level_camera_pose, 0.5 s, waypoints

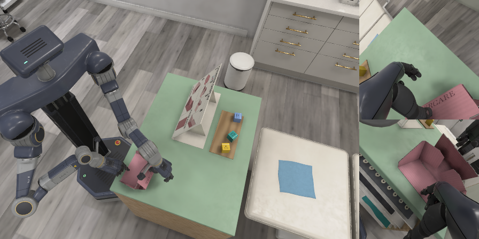R -314 1195 408, -5 100 0, 100 5 -6, 71, tips 15 -12 123, 15 105 124, 6 43 74, -10 40 66, -22 39 59. L -87 1121 354, -31 94 12, -87 -33 37, 73, tips 15 -3 124, 24 -91 126, 6 -91 125, -10 -40 66, -21 -39 60. Base. Camera 1209, 1 86 52, 100 -2 0
R422799352495600500600505494071t500500500i500500500m500500500r500500500l500500500 L478780339469594512413467537073t500500500i500500500m500500500r500500500l500500500 B500500500

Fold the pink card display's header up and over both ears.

R421800352493600500600507495070t501500500i501502499 L463781345469594513413467537041t501477499i499512500m500512499r500500497l500500497
